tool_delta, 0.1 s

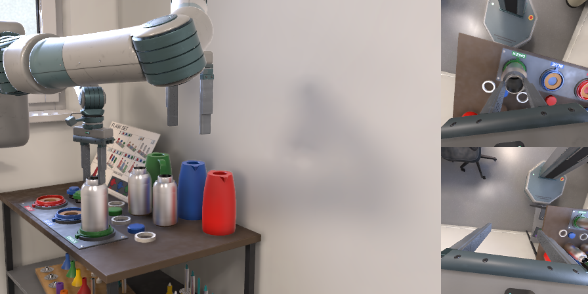R -70 181 1211, 0 100 0, -58 0 82, 128. L -397 431 1678, 0 100 -1, -87 0 48, 51. Base. Camera 626, 0 19 98, 100 -2 0

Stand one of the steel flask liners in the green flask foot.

R500500500 L500500500499499500517 B500500500
